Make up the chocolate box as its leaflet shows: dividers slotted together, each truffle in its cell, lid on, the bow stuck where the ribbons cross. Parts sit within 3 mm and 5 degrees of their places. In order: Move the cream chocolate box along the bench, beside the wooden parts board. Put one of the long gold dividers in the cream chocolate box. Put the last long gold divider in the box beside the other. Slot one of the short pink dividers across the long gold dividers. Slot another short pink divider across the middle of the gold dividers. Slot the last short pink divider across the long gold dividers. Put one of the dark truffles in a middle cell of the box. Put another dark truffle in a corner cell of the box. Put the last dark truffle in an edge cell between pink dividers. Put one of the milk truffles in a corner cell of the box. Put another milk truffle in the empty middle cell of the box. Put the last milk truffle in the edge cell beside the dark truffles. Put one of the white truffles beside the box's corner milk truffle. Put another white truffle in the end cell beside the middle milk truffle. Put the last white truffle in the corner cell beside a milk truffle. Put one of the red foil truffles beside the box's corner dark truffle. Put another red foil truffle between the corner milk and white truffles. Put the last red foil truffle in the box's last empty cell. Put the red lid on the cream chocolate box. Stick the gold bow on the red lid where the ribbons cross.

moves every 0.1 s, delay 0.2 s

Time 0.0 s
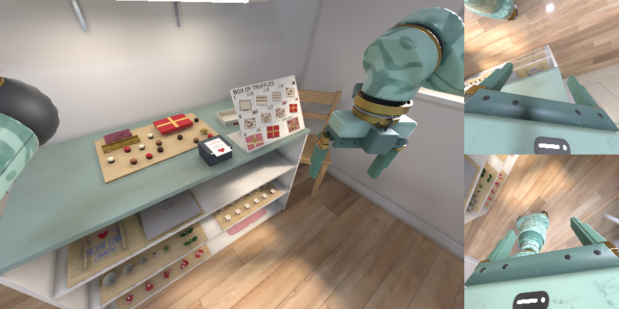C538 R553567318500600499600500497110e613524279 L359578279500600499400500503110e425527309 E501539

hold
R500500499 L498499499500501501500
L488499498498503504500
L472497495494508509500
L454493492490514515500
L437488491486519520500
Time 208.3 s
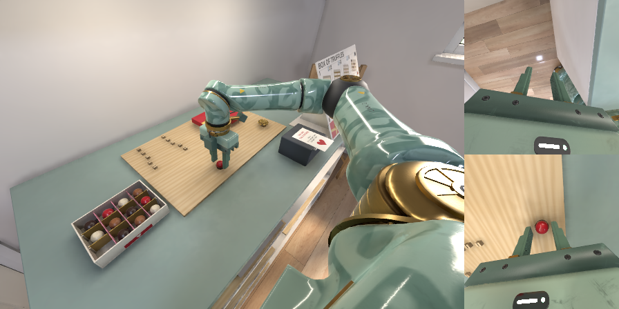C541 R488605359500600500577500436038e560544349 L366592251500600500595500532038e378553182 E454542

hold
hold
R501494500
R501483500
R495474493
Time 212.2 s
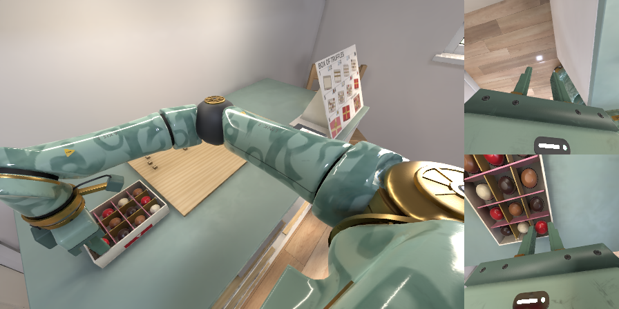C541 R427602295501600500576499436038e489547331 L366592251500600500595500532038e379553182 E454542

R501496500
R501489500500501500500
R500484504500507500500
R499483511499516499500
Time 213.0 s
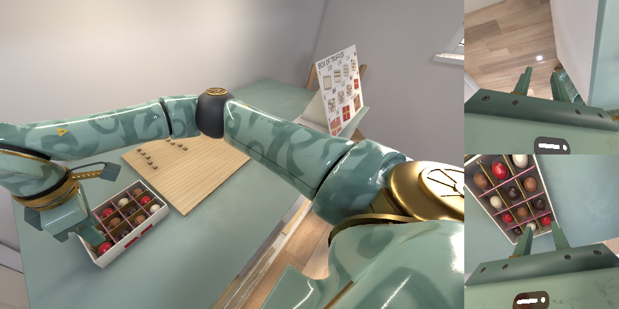C541 R426594301502600497556496417038e491543333 L366592251500600500595500532038e379553182 E454542

R495486527496530498500e504500503
R495486527496529499500
R494486527496529500500
R493486527496529500500
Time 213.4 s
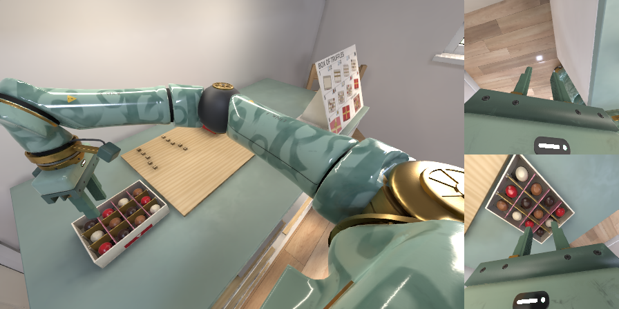C541 R423587313502599489514489402038e493542335 L366592251500600500595500532038e379553182 E454542

R493486527496530501500
R493486527496530501500
R494487528497529502500
R493487528497529502500
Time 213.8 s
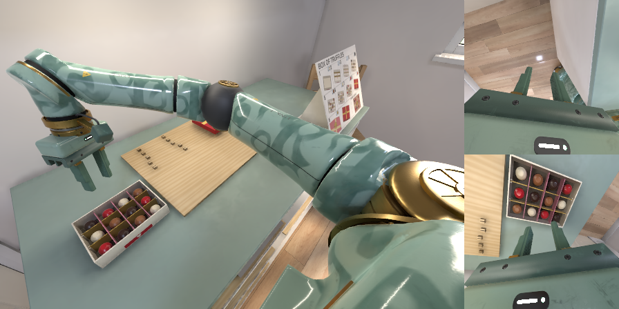C541 R420582325495598483469483407038e494541336 L366592251500600500595500532038e379553182 E454542

R493486528497530503500
R493486527497529503500
R494487526498527503500
R494489523498523503500e499501500
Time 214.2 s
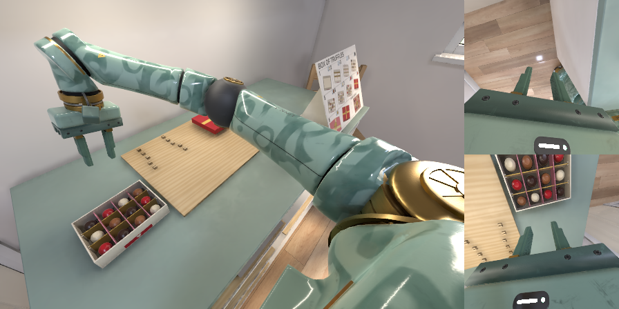C541 R418576338484597483432477431038e496540337 L366592251500600500595500532038e379553182 E454542

R496492517499517502500
R497495510500511501500
R498496505500506501500
R500498502
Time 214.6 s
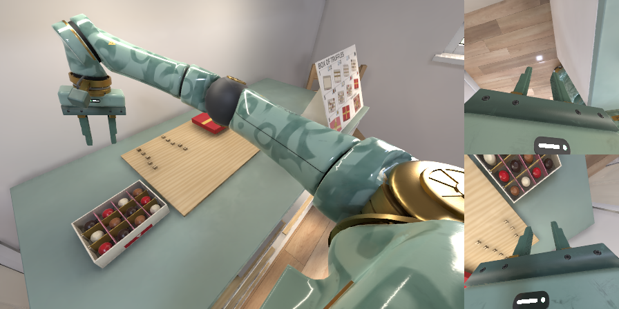C541 R415572347476596487415473456038e496539336 L366592251500600500595500532038e379553182 E454542

hold
hold
hold
hold
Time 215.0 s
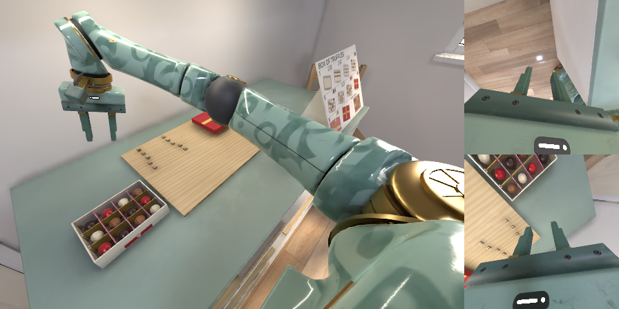C541 R415571348475596488413472459038e496539337 L366592251500600500595500532038e379553182 E454542

Re504490502
R500499499e507482503
Re507481502
Re506482501
Re505483500
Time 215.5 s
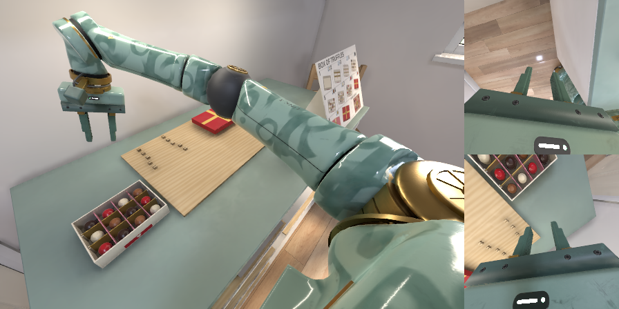C541 R415571348475596488413473458038e497534337 L366592251500600500595500532038e379553182 E454542

Re504482499
Re503479497
Re502480496
Re502485496
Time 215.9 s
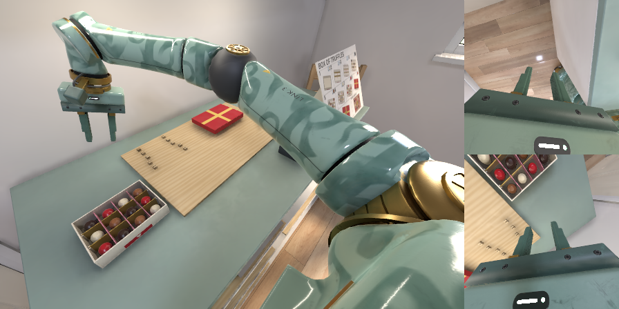C541 R415572348475596488413473458038e499525337 L366592251500600500595500532038e379553182 E454542

hold
hold
hold
hold
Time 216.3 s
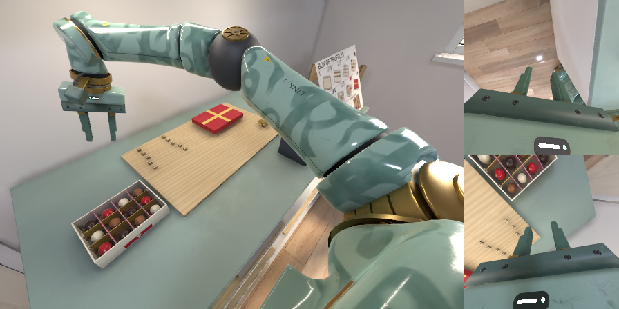C541 R415571348475596488413472459038e499521336 L366592251500600500595500532038e379553182 E454542

B500497499
B501489496
B502479493
B502468490
B502458487
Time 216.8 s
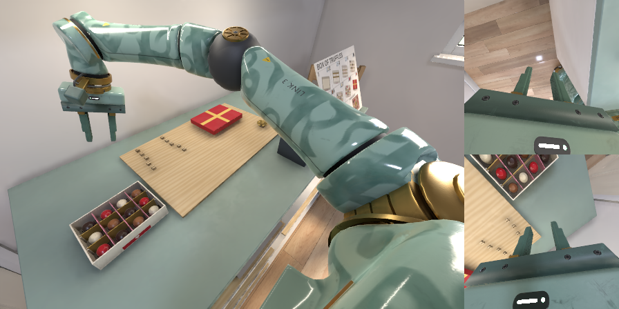C541 R415571348475596488413473458038e501521338 L366592252500600500595500532038e380553185 E454542

B502450485
B503444482
B503440481
B503436480
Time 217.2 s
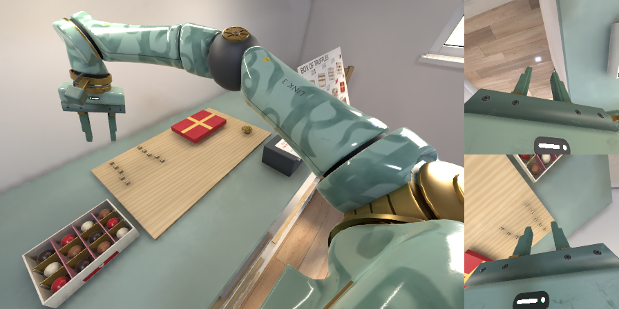C541 R415571348475596488413472458038e502521339 L366592252500600500595500532038e380553186 E454542

B504434479
B504435480
B503438481
B502443482
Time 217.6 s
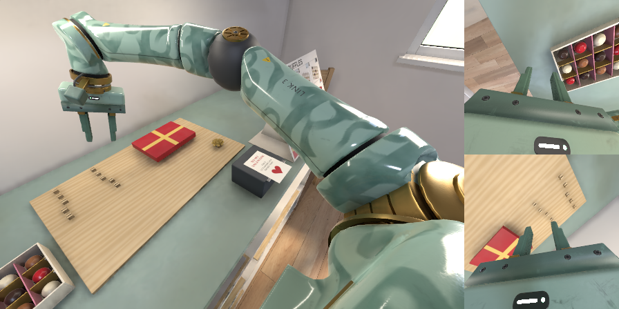C541 R415571348475596488413472459038e502521338 L366592251500600500595500532038e380553186 E454542

B502451484
B503458487
B502467490
B501477493
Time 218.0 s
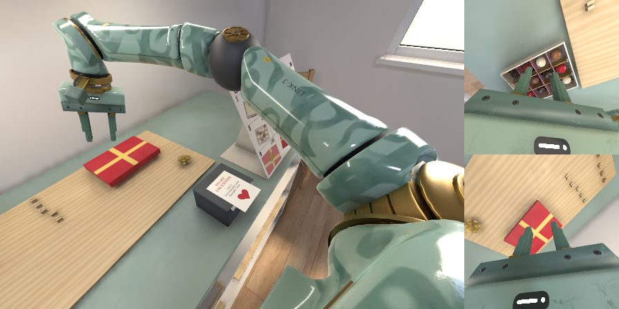C541 R415571348475596487413472459038e500521337 L366592251500600500595500532038e379553184 E454542

B501488496
hold
hold
hold
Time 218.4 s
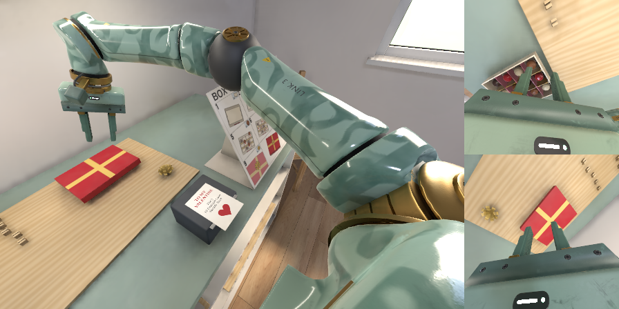C541 R415571348475596487413472459038e498521336 L366592251500600500595500532038e378553182 E454542

hold
R500500502500501500462 L502499505500495499462
R499500503500503500500 L503500512501490498500
R499502507500505501500 L506501522502482497500
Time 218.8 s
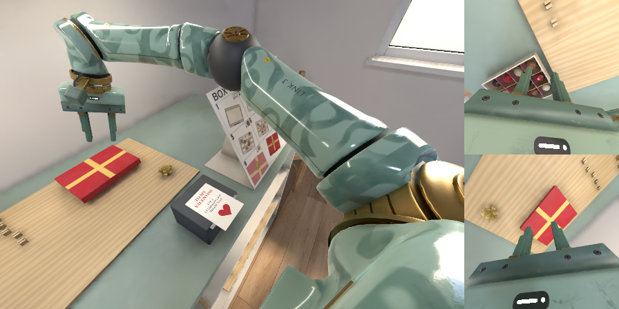C541 R415571348475596488413472459038e498522336 L366592252500600500594500533038e378553183 E454542

R499502512499508502500 L508501530502475497500
R497503516499511502500 L509500534503472496500
R496504519500513502500 L509501535504471496500
R496504520500514502500 L509501534504472497500
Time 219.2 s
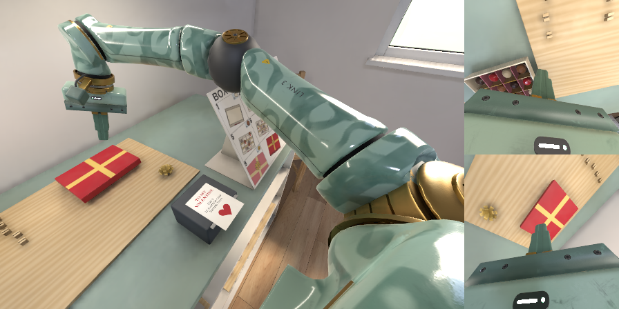C541 R414573352473596489410471468000e498523336 L369592263505600503580494560000e378552192 E454542

R496504522499515502500 L509500535505471497500
R496506522499515502500 L508501536505471498500
R496507522500515502500 L508501536505471498500
R496509521501516502500 L508500536506471499500
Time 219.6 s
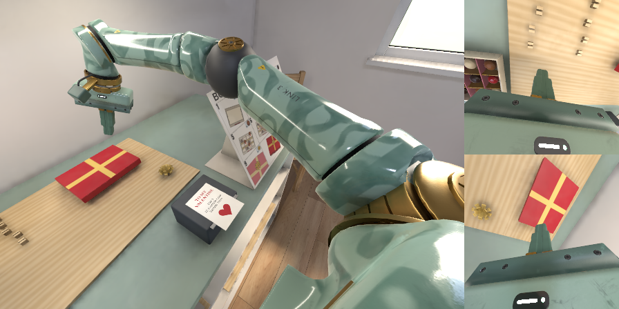C541 R412575361468595495406468488000e496526335 L372593278507599512546486588000e380552203 E454542

R496512518501516502500 L507500536506471500500
R497515516501515503500 L507501536506471500500
R498518514500515503500 L506501535506471501500
R499518511500515502500 L506500535506470502500
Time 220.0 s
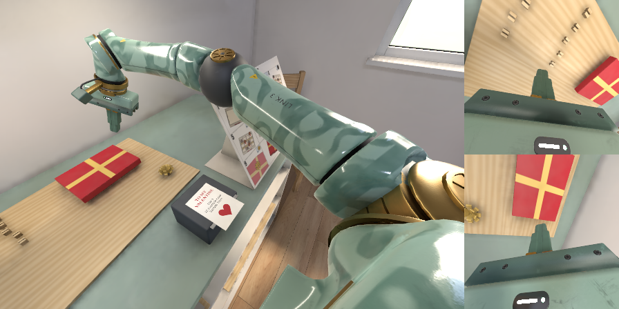C541 R411580370465594503407465510000e494530335 L376594294501598521504479598000e383552213 E454542

R499519508501515502500 L506500535506470502500
R499517506501514502500 L506500534506471502500
R500517504501512502500 L506501534505471503500
R500514503501510501500 L505501533505471504500
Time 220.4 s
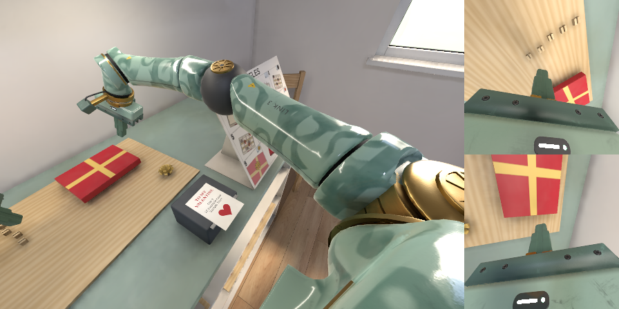C541 R410589375464592512413462531000e495534336 L378595309488596527462471588000e388550225 E454542

R500511502500508501500 L505501532504472504500
R500508500500506501500 L505502527503476504500
R501506500501504501500 L504502521503480504500
R501504500501504500500 L503502514502486503500
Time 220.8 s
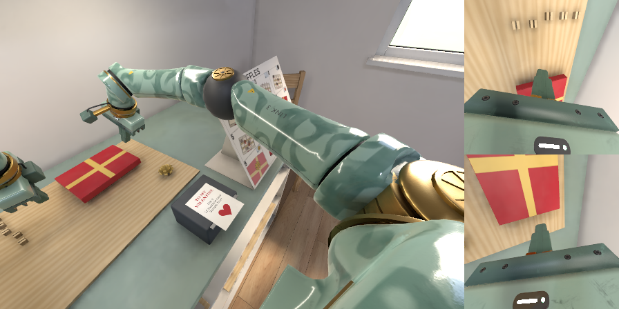C541 R410595376464592518419460543000e495537336 L381596324473593524430464562000e399548240 E454542

R500504500500504500500 L502503507501492502500
R500502500 L500502502
hold
hold
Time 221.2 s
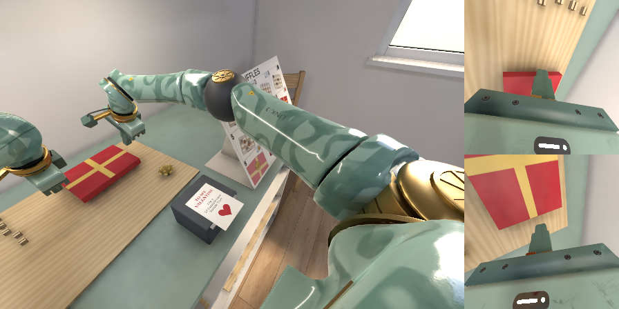C541 R410597376465592520422460547000e495537336 L382597329466592521422460547000e405548246 E454542

hold
hold
R500508498 L500507501
R499516496501500500500 L500514502
R498519496 L500515502
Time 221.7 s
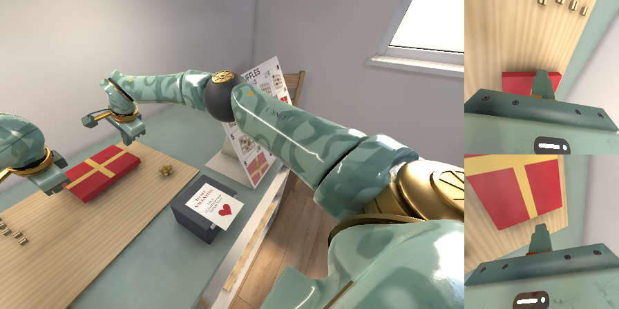C541 R410597376465591520422459547000e495538336 L382597329465591521422460547000e405549246 E454542

R499517496 L500513501501500501500
R500512497 L501510501
R500508497500501500500 L501506501
R499503497 L501503502
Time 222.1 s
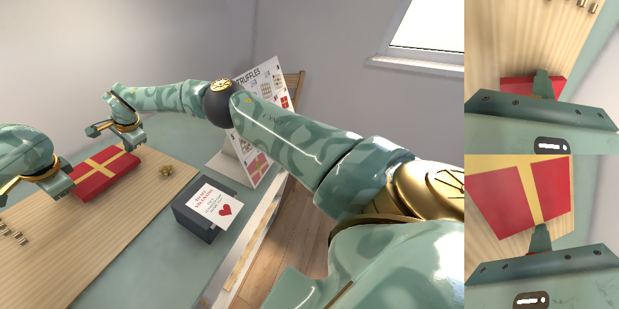C541 R409605375465591521422459547000e495542336 L382604330465591521422459547000e406552247 E454542

R499500497 L501500501
R499499497 L502499501
R499498497 L502498502
R499492497 L503492502
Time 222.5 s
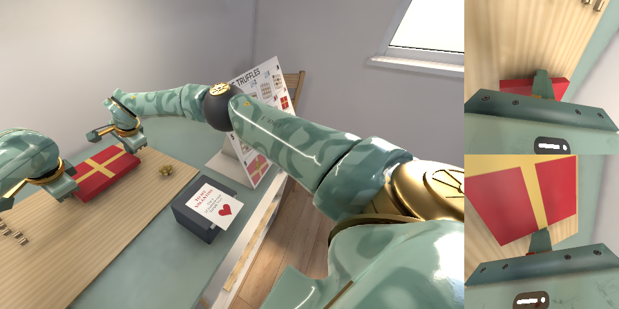C541 R409607374465591522422459547000e494543336 L382605331465591521422459547000e407552247 E454542

R499485496 L503485500
R498479490500501501500 L501479495500501500500
R498477481500502500500 L498477488500503499500
R496481465500503500500 L494481473501504499500
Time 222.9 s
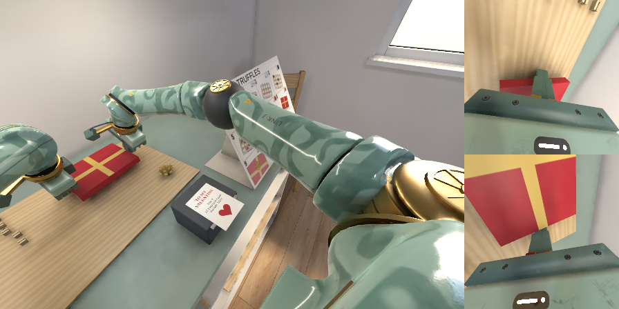C541 R409603373465591522422459548000e495539336 L382602330464591521422459547000e405550246 E454542

R494489451499505500500 L490488460501505500500e462497456
R493495443499506500500 L489494453500506499500e464498451
R494497442500506500500 L489498452500506499500
R494499442500505500500 L489499452500506499500
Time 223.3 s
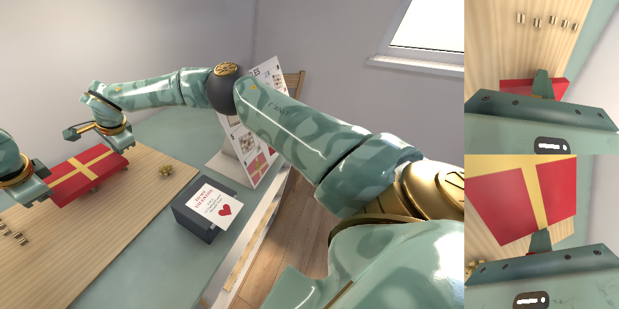C541 R407597358467591524425459552000e496532336 L377595317465591524425458552000e390549229 E454542

R493499442499505500500 L489499453500506499500
R493499441499506500500 L489499452500506499500
R493499442499506500500 L489499453500506499500
R494500447499505500500 L491499457499506499500
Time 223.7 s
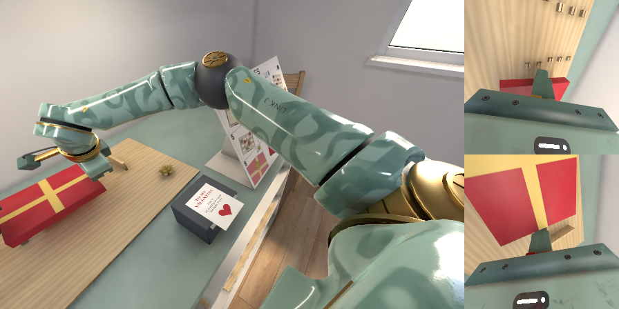C541 R404597334469591527430459558000e490528330 L371595296468591527430458558000e381550207 E454542

R495500456499504500500 L493500465499505499500
R496500468500503500500 L496500476500503499500
R497500479500502500500 L499500485500502499500
R498500489 L501500494
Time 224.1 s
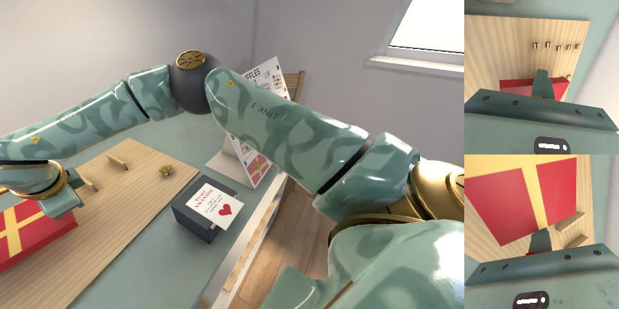C541 R401597314471591529434459563000e482527323 L366595278470591528434459563000e378551190 E454542

R499499495 L502499499500501500500
hold
hold
hold
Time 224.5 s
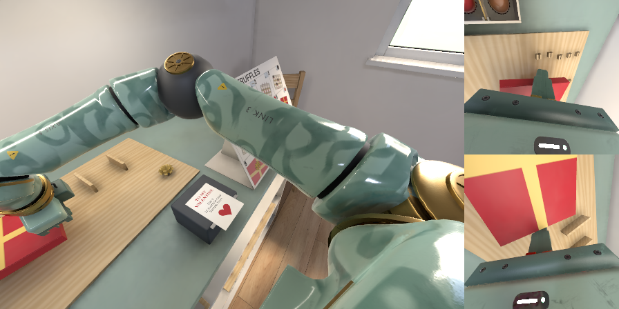C541 R401597311472591529435459564000e481527321 L365595275470591528435459564000e378551188 E454542

hold
B499501502
B498502505
B498504507
B497505509
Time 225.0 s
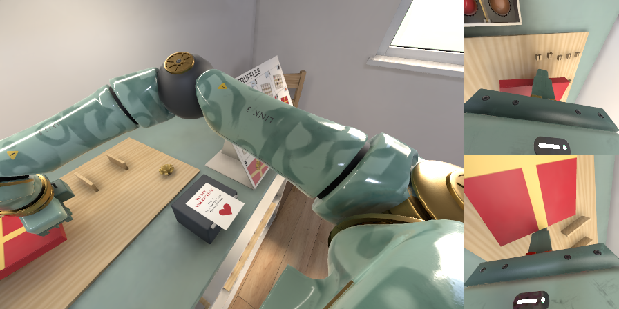C541 R401597311471591529435459564000e481527321 L365595275470591528435459564000e378551188 E454542

B496506510
B495507512
B495508513
B495508514
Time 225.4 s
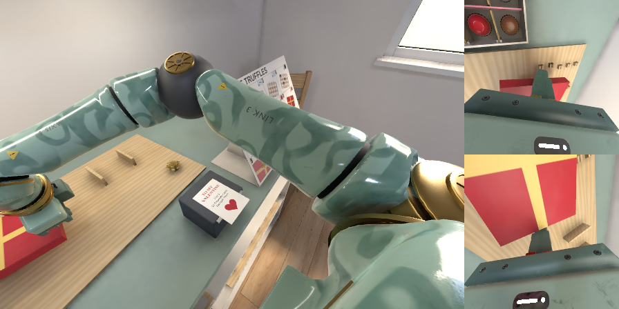C541 R401597311471591529435459564000e481527321 L365595275470591528435459564000e378551188 E454542

L503499502 B494508515
B494508514
B495508513
B495508513
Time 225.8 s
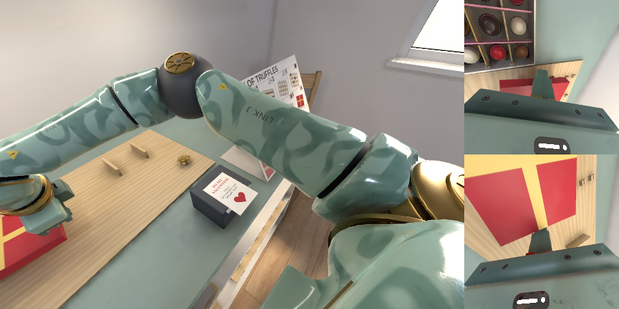C541 R401597311472591529435459564000e481527321 L365595275470591528435459564000e378551188 E454542

B495507512
B496506510
B497505508
B498504506
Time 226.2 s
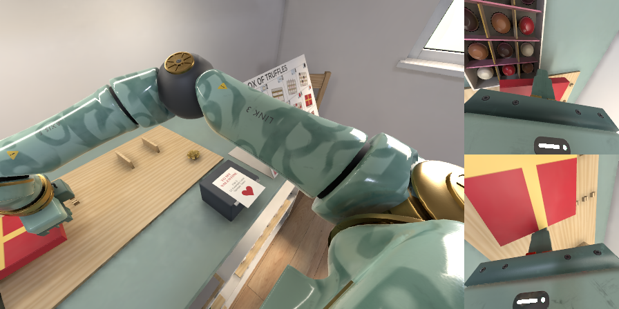C541 R401597311471591529435459564000e481527322 L365595275470591528435459564000e378551188 E454542

B498502504
hold
B500501502
B499502504
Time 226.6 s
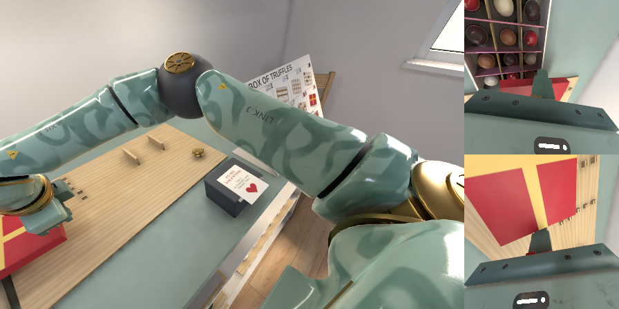C541 R401597311472591529435459564000e481527322 L365595275470591528435459564000e378551188 E454542

B498504506
B498505508
B497506509
B496507511
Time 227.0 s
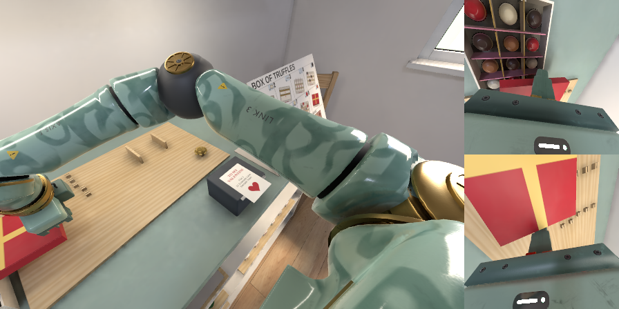C541 R401597311471591529435459564000e481527322 L365595275470591528435459564000e378551188 E454542

B496508513
B496509515
B496509515
B496509515
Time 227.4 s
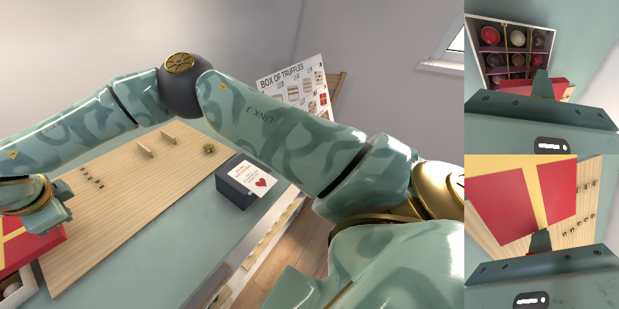C541 R401597311471591529435459564000e481527321 L365595275470591528435459564000e378551188 E454542

B496509514
B496508513
B496507512
B497507510
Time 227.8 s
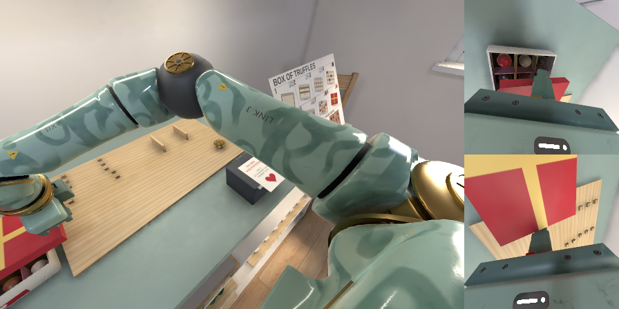C541 R401597311472591529435459564000e481527321 L365595275470591528435459564000e378551188 E454542

B497506509
B498504507
B499503504
hold
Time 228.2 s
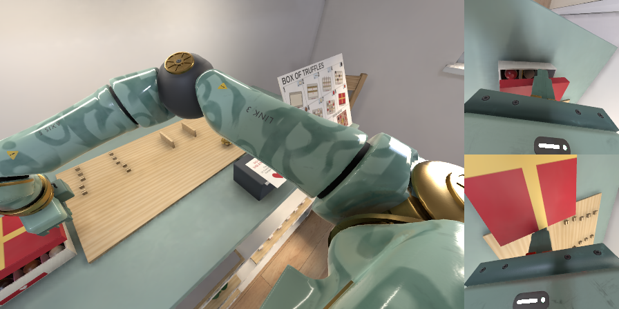C541 R401597311472591529435459564000e481527322 L365595275470591528435459564000e378551188 E454542

B499500501
hold
B500501501
hold
